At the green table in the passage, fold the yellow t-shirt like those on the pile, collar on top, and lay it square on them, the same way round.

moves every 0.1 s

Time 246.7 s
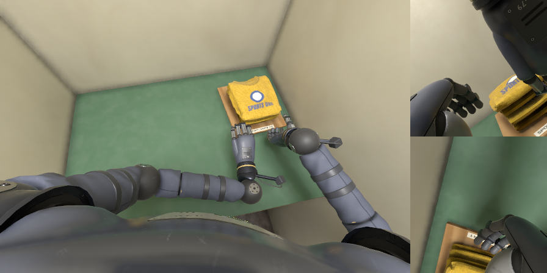C563 R577652336511532594498595468050t515514624i522579625m504580626r487580622l472582610e603619230 L539656326498566575501575434050t515485624i521421625m504421625r488420622l473418610e461625275 E507563

hold
hold
hold
R499499499 L499499499
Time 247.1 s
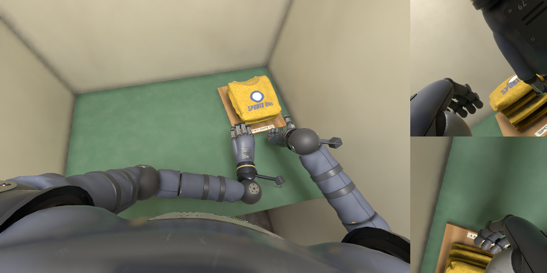C563 R577652336511532594498595468050t515514624i522579625m504580626r487580622l472582610e603619229 L539656326498566575501575434050t515485624i521421625m504421625r488420622l473418610e461625275 E507563

R497496499499501500500 L495496499499500500500
R494493498t500496500i499503500m500503500r500503500l500504499 L490494498499501500500t500504500i500497500m500496500r500497500l500497500
R491491498 L485492498499502500500
R489489498499501500500i500503500m500503500r500503500 L482491497499502500500i500497500r500497500l500497500
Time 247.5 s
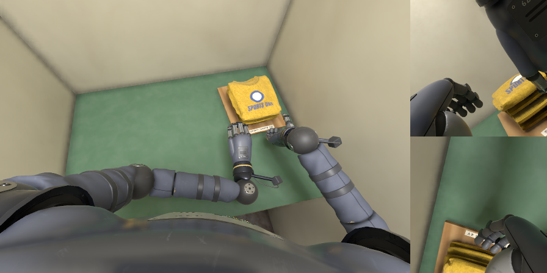C563 R574650335511533594498594467054t515512624i521581625m504582625r487582622l472584609e602620230 L535654325499567574500574433055t515488625i521419625m504418625r487418622l473416610e455625276 E507563

R488487497t500496500i500505500m500504500r500504500l501501501e491505504 L481489496498502500500t500505500i500495500m500496500r500495500l500497500
R488487497499501501500i500504500l500503500 L480488496498503500500t500504500i500496500r500496500l500497500
R487486496499502501500t500494500i500506500m500506500r500506500l500504500 L478487496499503500500t500506500i500494500m500494500r500494500l501497499
R486485496t500496500i500503500m500503500r500503500l500504499 L476487496498503500500t500503500i500497500m500497500r500497500l500497499e471495507
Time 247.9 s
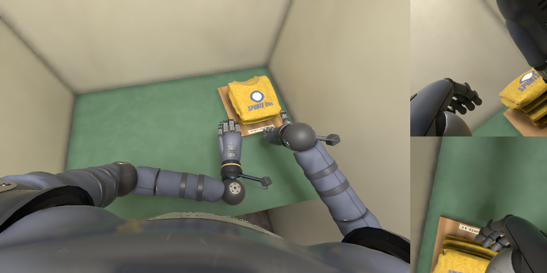C563 R569644333513535593496594466063t515508624i521587625m504586625r487587622l472588609e599622233 L526648323502569572497573431064t515493625i521414625m504414625r487413622l472411609e444625277 E507563

R485484496499501500500t500493500i500506500m500507500r500507500l500506498 L475487496498503500500t500506500i500494500m500493500r500494500l500494498
R485484496499502500500t500496500i500503500m500504500r500504500l500503499 L474486496498503500500t500504500i500496500m500496500r500496500l499494498
R485484496499502500500t500493500i500507500m500507500r500507500l499507497 L474486495498503500500t500507500i500493500m500493500r500493500l499493497
R484483496499501500500t500496500i500504500m500504500r500504500 L474486495498503500500t500504500i500496500m500496500r500496500l500496498
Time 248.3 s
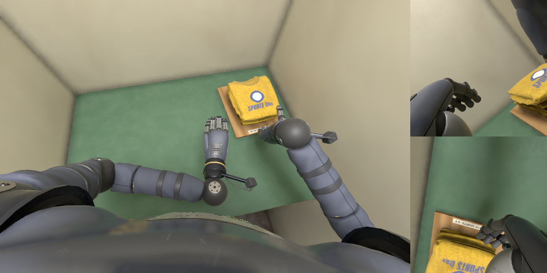C563 R564638332515536592495593465074t515502624i521591626m504592626r487592622l473592608e595623237 L517643321505571570494570429075t515498625i521408625m504408625r487408622l472407608e430622279 E507563

R485483496499502500500t500493500i500507500m500507500r500507500l499507497 L474485495498504500500t500507500i500493500m500493500r500493500l500493497e469489504
R485484496499502500500t500496500i500504500m500504500r500504500 L474485496498504500500i500496500m500496500r500496500l500495498e469487504
R485484496499501500500t500493499i500504500m500507499r500507500l500507497 L475486496498503500500t500507500i500496501m500493500r500493500l500495498e471486502
R486485496499501500500i500504500m500504500l500505498 L476487495498503500500i500496500
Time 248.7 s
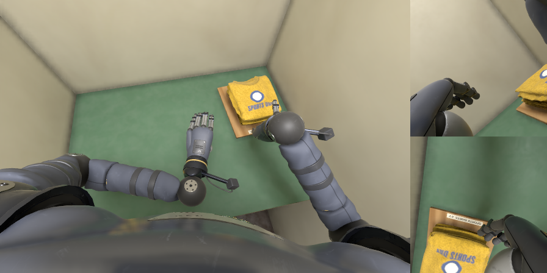C563 R557631330517537591494593463089t515495624i521599626m504599626r487599622l472598606e589625243 L505637319509573567491568427089t515505625i521401625m504401625r487401622l472400605e417616280 E507563

R487486496499502500500t501494499i500507499m500507500r500507500l500505497 L478488495498503500500t501506499i500494499m500493500r500493500l500496498
R488487496 L479488496498502500500
R488487497499501501500e485503510 L481489497499502500500
R490489498t500499500 L483491497499502501500t500501500
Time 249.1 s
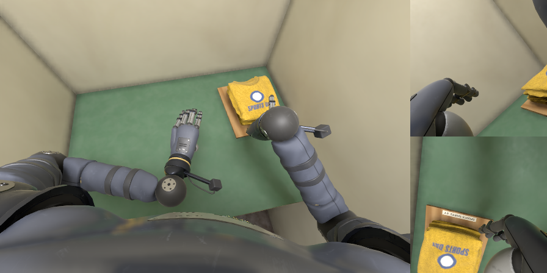C563 R552625328519538591494592462096t515488623i521604625m504606625r487607622l472604602e584626248 L496632317512575565488566426096t515512623i521395625m504394626r487393622l472396603e405610279 E507563

R491490498500501500500 L485492498499502501500
R493492498500501500500 L487493498499502500500
R496496498 L493496499
hold
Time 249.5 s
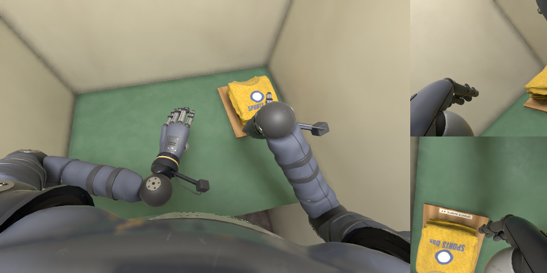C563 R548621327519539590493592462096t515488623i521604625m504606625r487607622l472604602e580626251 L490628316514576563485565425096t515512623i521395625m504394626r487393622l472396602e399606278 E507563

hold
hold
L500500500
hold
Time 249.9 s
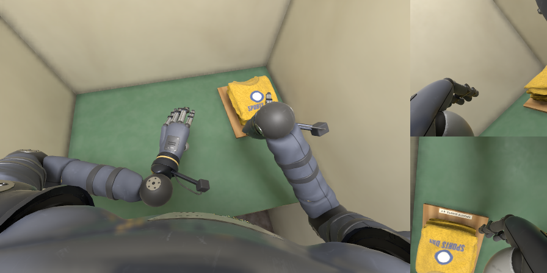C563 R548621327519539590492592462096t515488623i521604625m504606625r487607622l472604602e580626251 L490628316514576563485565425096t515512623i521395625m504394626r487393622l472396602e399606278 E507563

hold
hold
hold
hold
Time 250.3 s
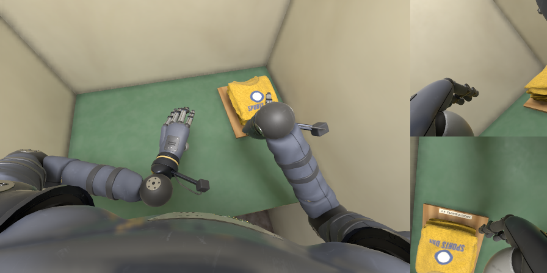C563 R548621327519539590492592462096t515488623i521604625m504606625r487607622l472604602e580626251 L490628316514576563485565425096t515512623i521395625m504394626r487393622l472396602e399606278 E507563

hold
hold
hold
hold
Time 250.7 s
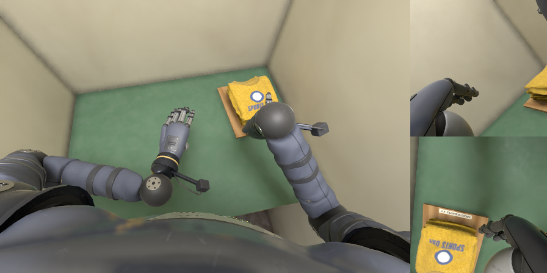C563 R548621327519539590492592462096t515488623i521604625m504606625r487607622l472604602e580626251 L490628316514576563485565425096t515512623i521395625m504394626r487393622l472396602e399606278 E507563

done
